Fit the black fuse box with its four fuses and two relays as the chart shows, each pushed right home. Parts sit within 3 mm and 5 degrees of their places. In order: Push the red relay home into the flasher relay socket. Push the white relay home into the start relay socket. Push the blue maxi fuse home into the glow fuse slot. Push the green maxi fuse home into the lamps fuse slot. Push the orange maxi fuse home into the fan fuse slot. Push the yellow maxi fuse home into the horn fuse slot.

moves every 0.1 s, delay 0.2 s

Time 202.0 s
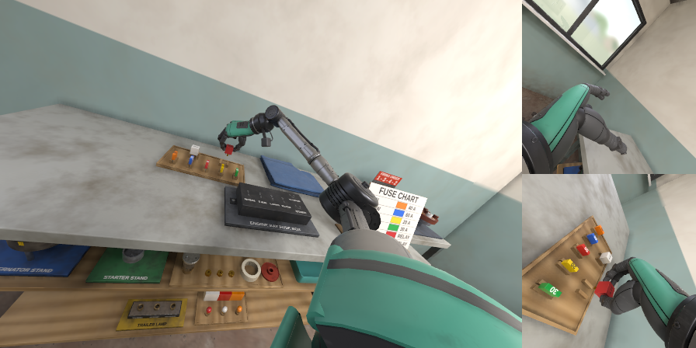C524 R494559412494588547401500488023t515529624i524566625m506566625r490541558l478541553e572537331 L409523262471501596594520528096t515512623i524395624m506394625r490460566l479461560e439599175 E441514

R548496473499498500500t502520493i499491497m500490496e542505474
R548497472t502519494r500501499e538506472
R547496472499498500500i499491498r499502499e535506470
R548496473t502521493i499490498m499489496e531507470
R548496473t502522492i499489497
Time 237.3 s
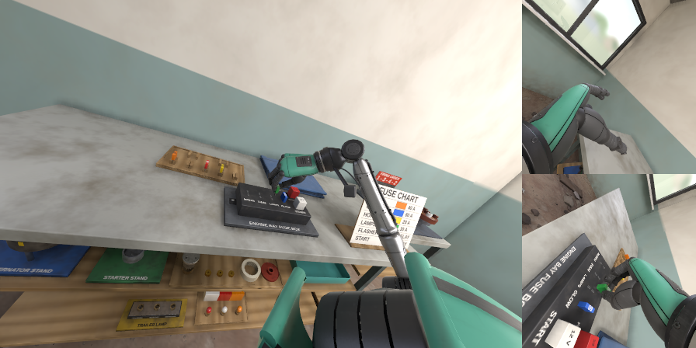C524 R536561365491590544402500480002t515538624i524556625m507555626r490543556l478542551e604563296 L409524262471501596594520528096t515512623i524395624m506394625r490460566l479461560e439599175 E441514

hold
R500500500
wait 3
R501500501499499502500
R501502502498497505500
R502503502498497505500
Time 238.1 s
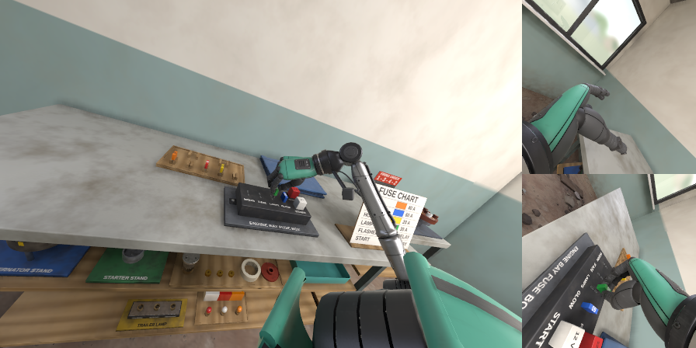C524 R536562365491590543402500479002t515538624i524556625m507555626r490543556l478542551e604563296 L409524262471501596594520528096t515512623i524395624m506394625r490460566l479461560e439599175 E441514

R501504501499498503500
R500505500
R500505500
R500505500
R500506500
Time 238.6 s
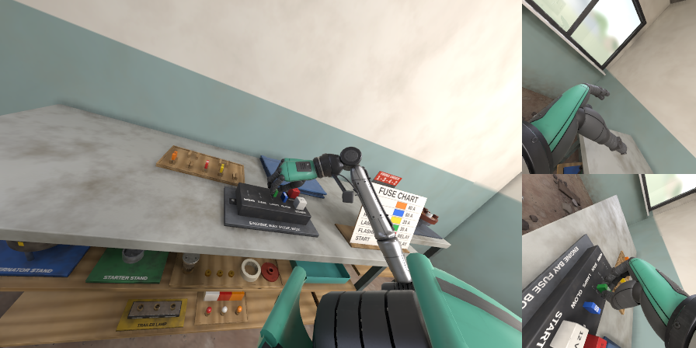C524 R537564366484590541403493476002t515538624i524556625m507555626r490543556l478542551e604564295 L409524262471501596594520528096t515512623i524395624m506394625r490460566l479461560e439599175 E441514

R500508501
R500508501
R500508501e499506498
R500510502
R500511502
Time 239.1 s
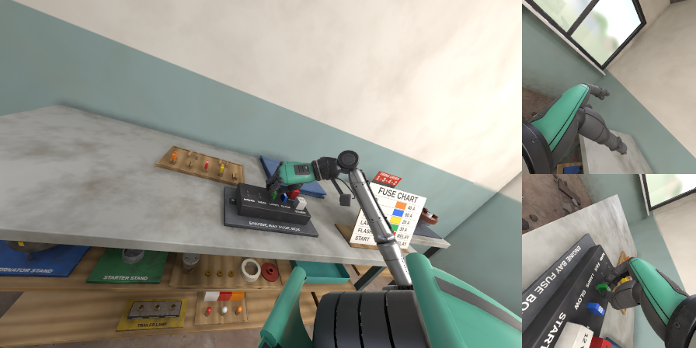C524 R536566366484590541403493476002t515538624i524555625m507555625r490543556l478542551e604565294 L409524262471501596594520528096t515512623i524395624m506394625r490460566l479461560e439599176 E441514

R500511502
R500512503
R500514503i495478489m497478487
R500516504
R500518504
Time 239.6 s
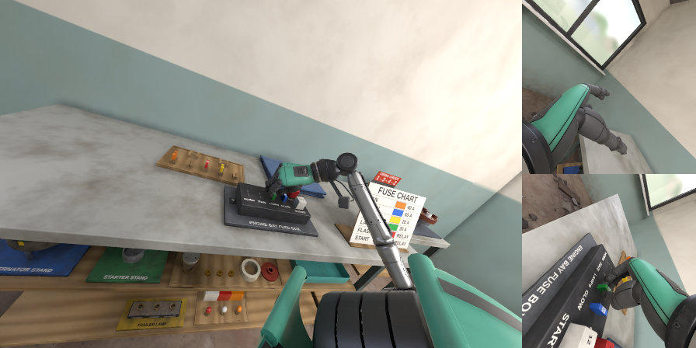C524 R536567366483589542403493476002t515538624i524555625m507555625r490543556l478542551e604566294 L409523262471501596594520528096t515512623i524395624m506394625r490460566l479461560e439599176 E441514

R500502503499500500500
R500502503499500499500
hold
hold
hold
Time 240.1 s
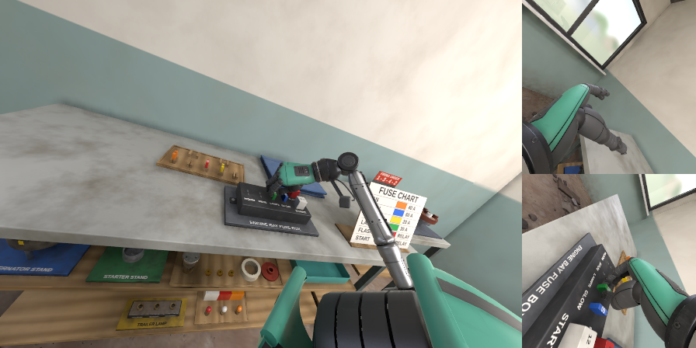C525 R537567365483589542403493476002t515538624i523555625m507555626r490543556l478542551e604565293 L409523262471501596594520528096t515512623i524395624m506394625r490460566l479461560e439599176 E441514

hold
R500502502499500499500
R500500502
R500498502
R500497502
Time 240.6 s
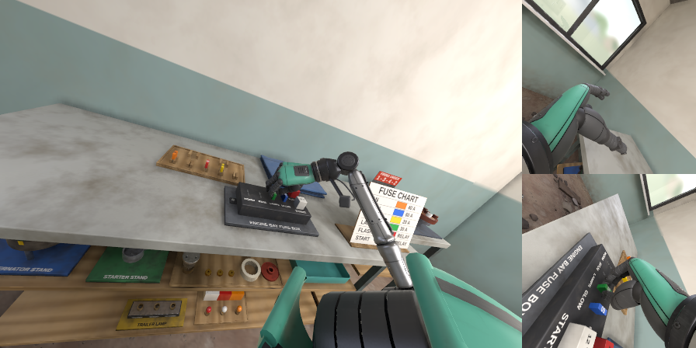C524 R537567365484590541403494476002t515538624i523556625m507555626r490543556l478542551e604565294 L409523262471501596594520528096t515512623i524395624m506394625r490460566l479461560e439599176 E441514

R500496501
L500500500
hold
R500497501
Rt503533483i496482492m497483490
R500499501t501512496i499494498m499494497
R500500501t500499500i501500500m499500500
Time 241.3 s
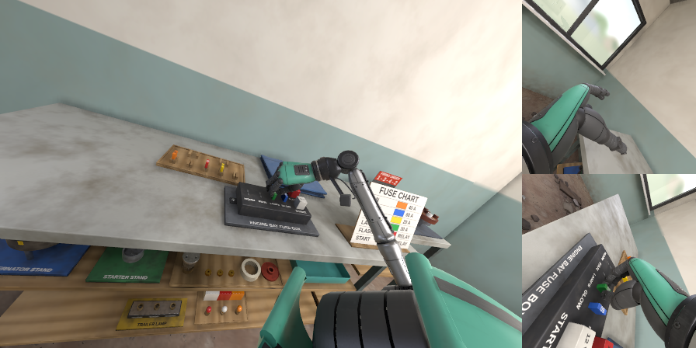C525 R537567365484590540403494476003t516538624i523556625m508555626r490543556l478542551e604564294 L409523262471501596594520528096t515512623i524395624m506394625r490460566l479461560e439599176 E441514

R500501501t500499500i502501500m499501500
R500500501t500499500i501502500m500502500
R500495501t500499500i500502500m500502500
R500488500t499495499i500506499m500506499r500499501l500499501
R498476500t499494499m499505499r500499502
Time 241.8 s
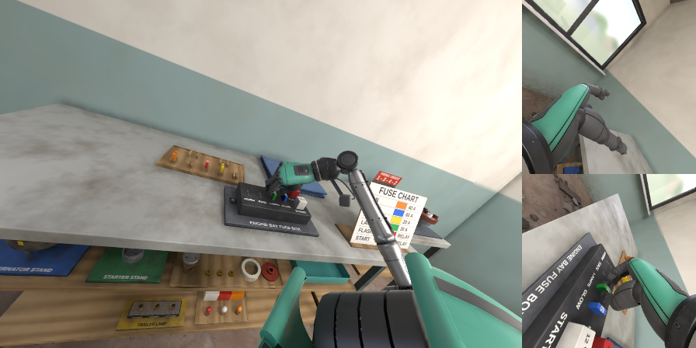C525 R537565366484590541403494476009t516535624i524559626m508559626r490543556l478542551e604564294 L409523262471501596594520528096t515512623i524395624m506394625r490460566l479461560e439599175 E441514

R492469502t499498500i500502500m499502499r500498506l501498505e494489519
R477475506t499498501i500501501m499502500r500499504l501499504e491487524
R461486511501501500500r500498504l501499506e488484527
R451495513m500501500r500499505e486482528
R448499513501502500500l500499504e484480528
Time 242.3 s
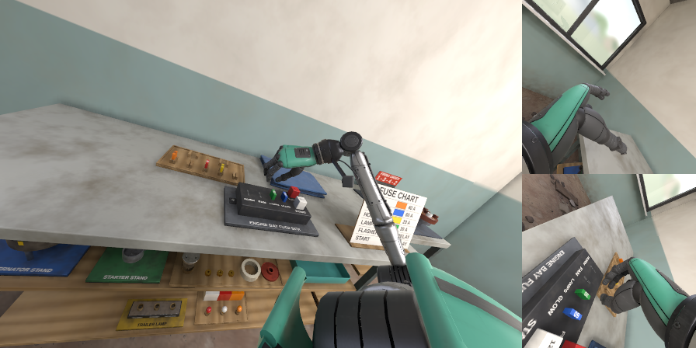C524 R527555369485590541403494477018t515530624i524563626m507563625r490541561l479540556e601558304 L409524262471501596594520528096t515512623i524395624m506394625r490460566l479461560e439599175 E441514

R447501514501502499500l500500502e483479527
R447501514501502499500r500500502e478478528
R447500514501502500500
R448500514502503500500
R448502514
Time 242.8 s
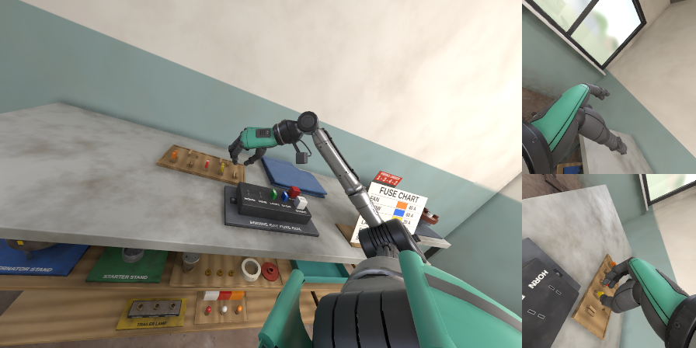C525 R499554376488590542402496480018t515530625i524563626m507564625r490540566l479539559e590546320 L409523262471501596594520528096t515512623i524395624m506394625r490460566l479461560e439599175 E441514

R447501514501502500500
R448502515501503499500
R449504514502503499500
R451509513
R454513513502502500500e462486512
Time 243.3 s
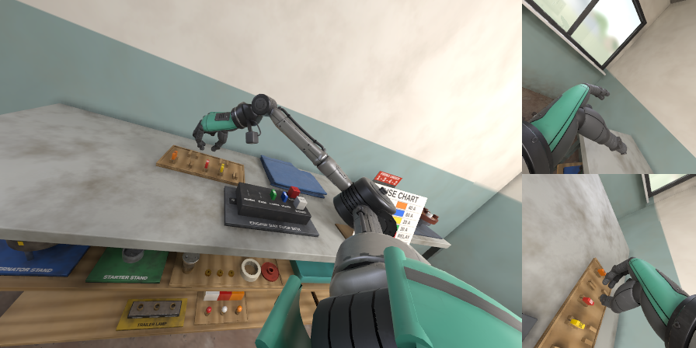C524 R471556384492589544401498485018t515530625i524563626m507564625r490540566l479539559e570534332 L409524262471501596594520528096t515512623i524395624m506394625r490460566l479461560e439599175 E441514

R459517512e466488509
R466517509501502500500
R477516507501502500500
R486510505501501500500
R494505502
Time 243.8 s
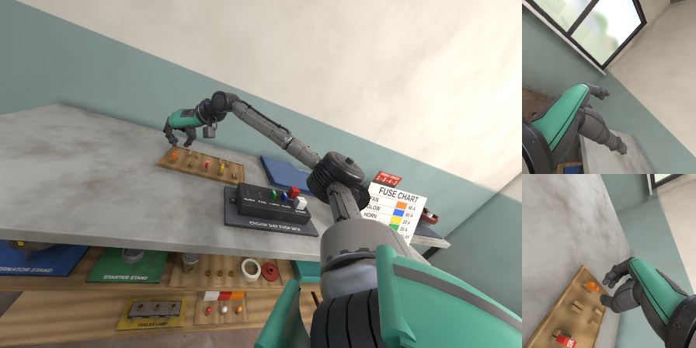C524 R452564390494589546401500488018t515530625i524563626m507564625r490540566l479539559e553529336 L409524262471501596594520528096t515512623i524395624m506394625r490460566l479461560e439599175 E441514

hold
hold
hold
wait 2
R500502502
R500506503500499500500
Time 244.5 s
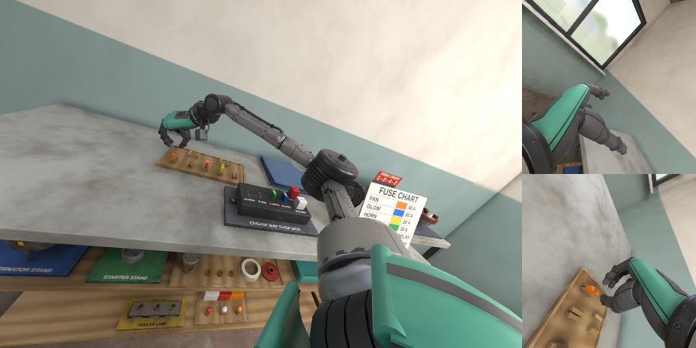C524 R450566390494589546401500488018t515530625i524563626m507564625r490540566l479539559e551529337 L409524262471501596594520528096t515512623i524395624m506394625r490460566l479461560e439599175 E441514

R500512503
R500516502
R500516502
R500513501t500504500i500496500m500497500
R500508500t500506500i500493500m500495500
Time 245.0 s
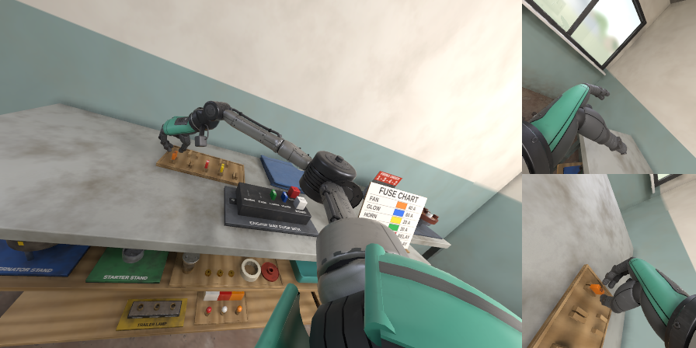C524 R450572392494589546401500487018t515530625i524563626m507564625r490540566l479539559e551531337 L409524262471501596594520528096t515512623i524395624m506394625r490460566l479461560e439599175 E441514

R500503499
R500501499t500506500i500493499m500495500
R500501500t500505500i500493499m500495500
Rt500500499i500498499m500495500
Rt501510497i499495498m499497498
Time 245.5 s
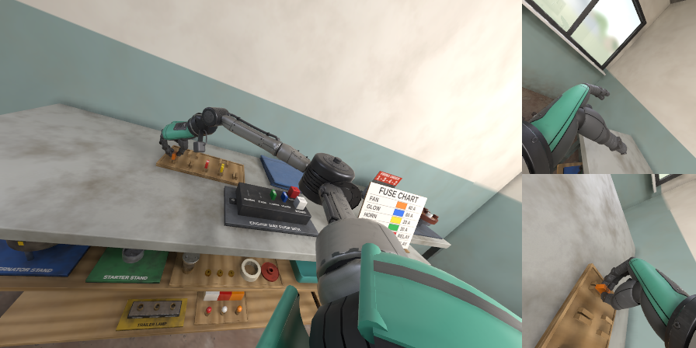C524 R449574392494589546401499487006t514535625i524556626m507557626r490540566l479539559e551532337 L409524262471501596594520528096t515512623i524395624m506394625r490460566l479461560e439599175 E441514

Rt503528488i497487494m499490494r500500498l500500498
Rt506543477i495480490m498483489r500500497
Rt508545472i494477488m498480488l501500497
Rt507544473r500500497
R500497499r500500497l501501498
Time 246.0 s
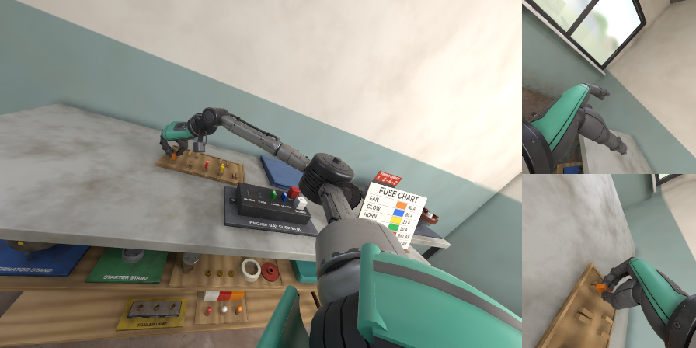C524 R450575392494589546401500487003t515538624i525555625m507556625r490540564l479539557e551532337 L409524262471501596594520528096t515512623i524395624m506394625r490460566l479461560e439599175 E441514

R500491499r500500497l501500498
R501480499i494476488r500500497l500500498
R502469499
R510464496r500501497l500500498
R522466492e520493497
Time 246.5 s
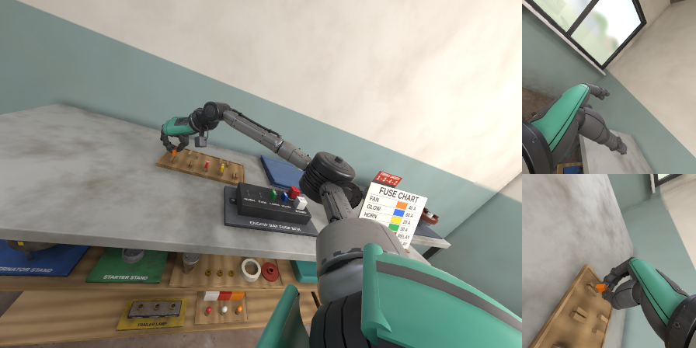C524 R450567392494589546401499487002t514538624i524555626m507556625r491540560l479540554e551530337 L409524262471501596594520528096t515512623i524395624m506394625r490460566l479461560e439599175 E441514

R535474488
R544486484500499500500t508543474r499501498l500501498
R549495482500498499500
R551497482
R551496482499498500500r500502499l500501499
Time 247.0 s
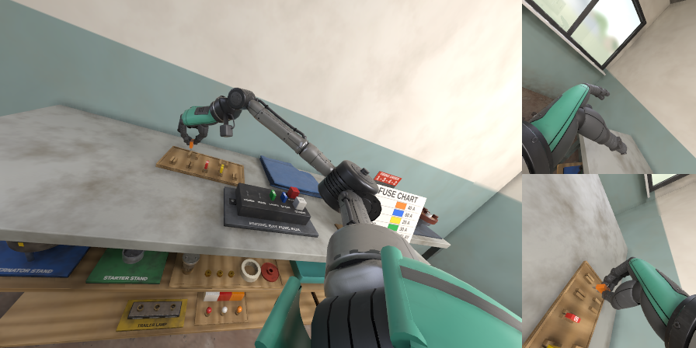C524 R471556384493588547401500485002t514538624i524555626m507556625r490541556l478541551e568533333 L409524262471501596594520528096t515512623i524395624m506394625r490460566l479461560e439599175 E441514

R551496482499498500500e538522479
R551497481e534524477
R550498481499498499500e531526476
R550496482e528524475
R551496482500498499500e524524474
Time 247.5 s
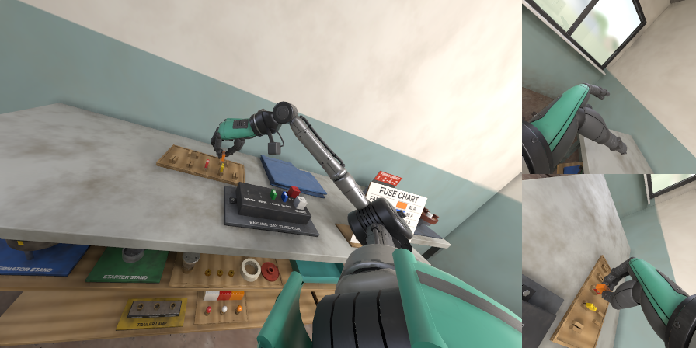C525 R495554375491588546401499483002t514538624i524555626m507556625r490543556l478542551e588545321 L409523262471501596594520528096t515512623i524395624m506394625r490460566l479461560e439599175 E441514

R551498482
R551498482499499499500
R544506484499499499500
R532518489e513521473
R519524494e508518479
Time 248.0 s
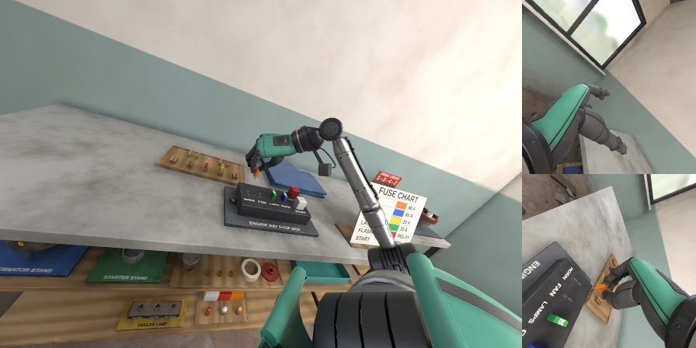C524 R521553365490588546402500480002t514538624i524555626m507556625r490543556l478542551e600557306 L409524262471501596594520528096t515512623i524395624m506394625r490460566l479461560e439599175 E441514

R508520497
R502512499
hold
R500501500
hold
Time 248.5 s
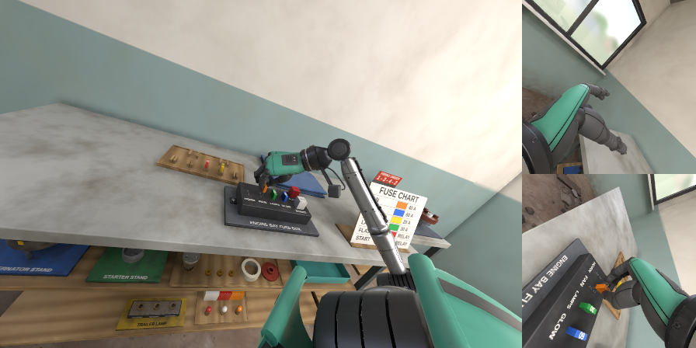C525 R526561363491588546402500480002t514538624i524555626m507556625r490543556l478542551e602562299 L409523262471501596594520528096t515512623i524395624m506394625r490460566l479461560e439599176 E441514

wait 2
R501500501499502503500
R502501502499505506500e506498490
R502502502499506506500
R501503501
R500504501
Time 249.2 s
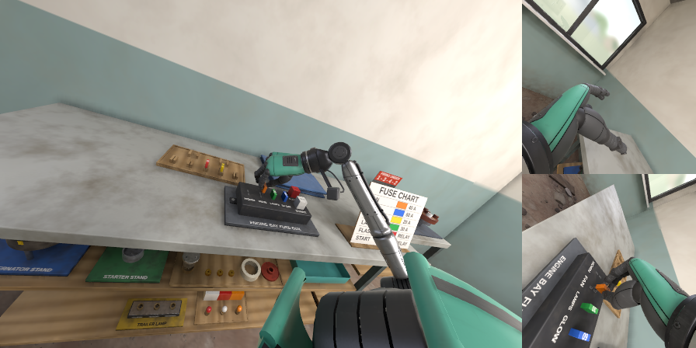C525 R527562364488588545401494486002t514538624i524555626m507556625r490543556l478542551e604562296 L409523262471501596594520528096t515512623i524395624m506394625r490460566l479461560e439599176 E441514

R500505500500500501500
R500505500
R500507500
R500509501
R500511501
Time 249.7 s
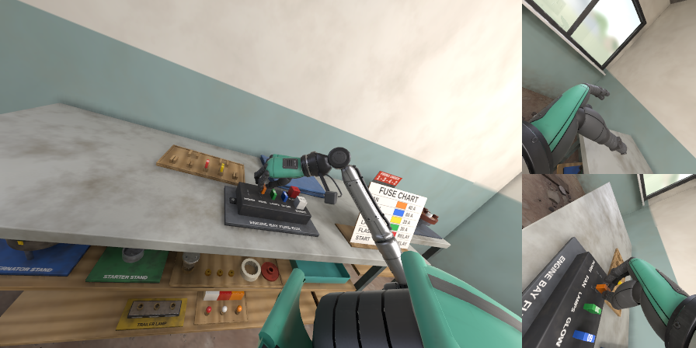C524 R527564365487588546401492487002t513538624i524554625m507556625r490543556l478542551e605563295 L409523262471501596594520528096t515512623i524395624m506394625r490460566l479461560e439599176 E441514

R500513501t510542474i494476487m498479487
R500515502t509543473i495477488m498479488
R501517502
R502519503
R500502503500500500500 L500500503
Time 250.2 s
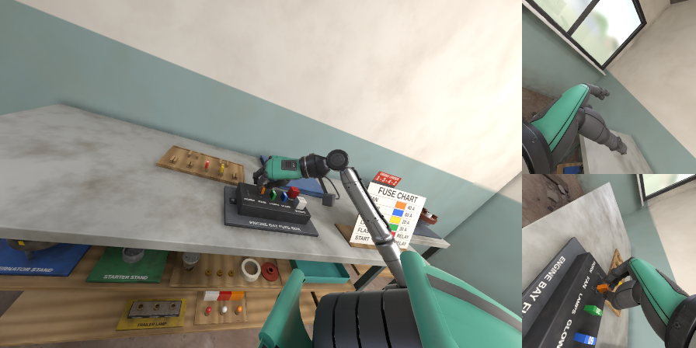C524 R526564365486587547401491486001t510541623i523555626m506559626r490543556l478542551e605563295 L409524262471501596594520528096t515512623i524395624m506394625r490460566l479461560e439599176 E441514

Rt512538477m499474485
hold
L501499499
hold
hold
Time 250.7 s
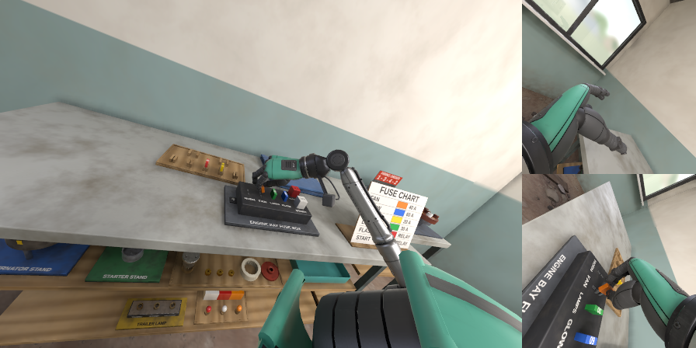C525 R526565364486587547401491487000t507544621i523555626m507562627r490543556l478542551e605563293 L409523262471501596594520528096t515512623i524395624m506394625r490460566l479461560e439599176 E441514

R500498500
R500497500
R500495499
R500495499
hold
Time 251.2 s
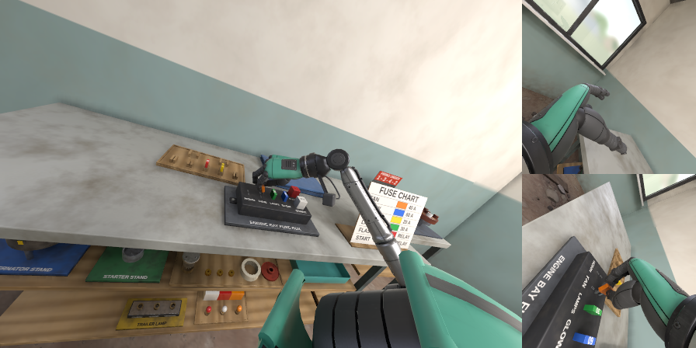C525 R526564364486587547401491487000t507544621i523555625m507562627r490543556l478542551e605562294 L409523262471501596594520528096t515512623i524395624m506394625r490460566l479461560e439599175 E441514

R501499500
hold
R500499500
hold
R501500500499501503500
R502500499498503507500
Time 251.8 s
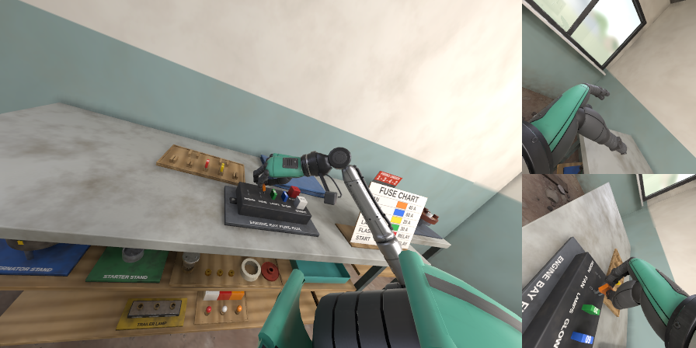C525 R526563364486587547401491487000t507544621i523555625m507562627r490543556l478542551e605562294 L409523262471501596594520528096t515512623i524395624m506394625r490460566l479461560e439599175 E441514

R502499499497504511500t514538476i496478489
R503499499497505513500
R504500499497506514500
R504500499497507515500e503509479
R503500498496506515500e504507478
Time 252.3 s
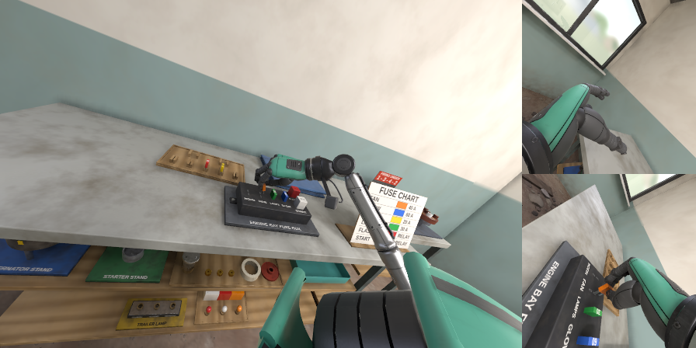C525 R527563364474586545404474494000t507544621i523555626m507562627r490543556l478542551e605568287 L409523262471501596594520528096t515512623i524395624m506394625r490460566l479461560e439599175 E441514

R503501498496506514500e503507479
R503500499497505512500e502505483
R502500500498503509500
hold
R500500500500501501500
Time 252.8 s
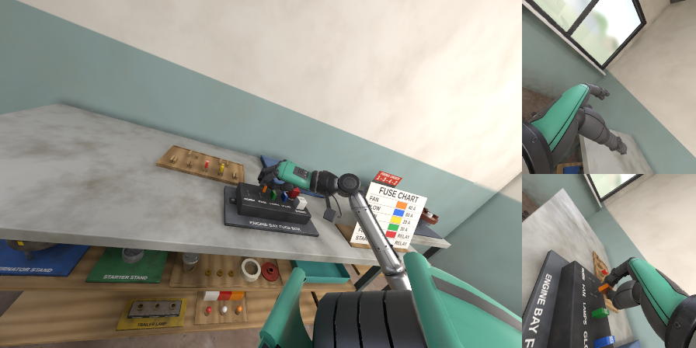C524 R528563363458580543413451506000t507544621i523555626m507562627r490543556l478542551e606571278 L409524262471501596594520528096t515512623i524395624m506394625r490460566l479461560e439599175 E441514

hold
hold
hold
R500502498e510482493
R500504498501500501500e517467487
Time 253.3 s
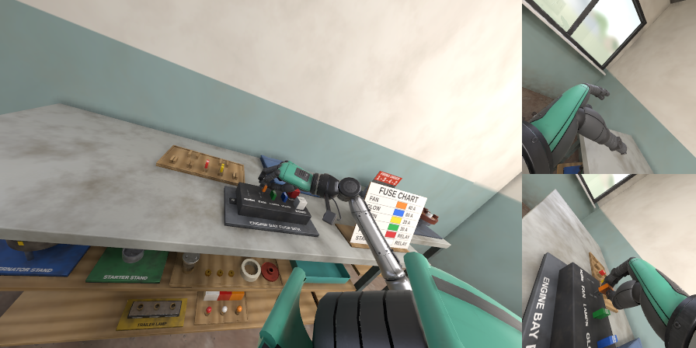C524 R528563363457579544414449507000t507544621i523555626m507562627r490543556l478542551e606572278 L409524262471501596594520528096t515512623i524395624m506394625r490460566l479461560e439599175 E441514

R501503499e511475492
hold
hold
hold
hold
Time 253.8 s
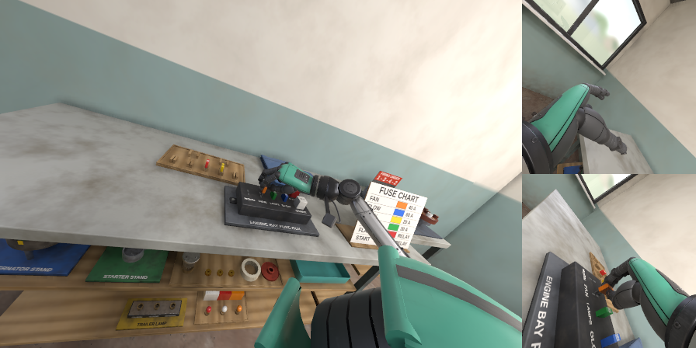C525 R528564363456578544414449507000t507544621i523555626m507562627r490543556l478542551e611562274 L409523262471501596594520528096t515512623i524395624m506394625r490460566l479461560e439599175 E441514

hold
R500501500499500499500
R499502501499499499500
R500504500t515538475
R500505500
R500505500
R500505500
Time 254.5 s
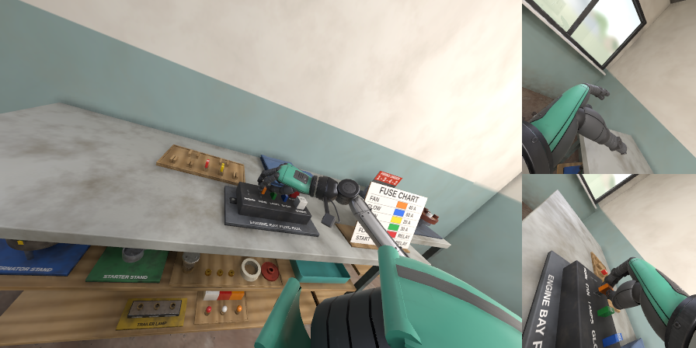C525 R528565363457579543414449506000t507544621i523555626m507562627r490543556l478542551e611562275 L409523262471501596594520528096t515512623i524395624m506394625r490460566l479461560e439599175 E441514

R499507500
R499507501
R499508501e501496500
R499509501e502492500
R499510501e502494499
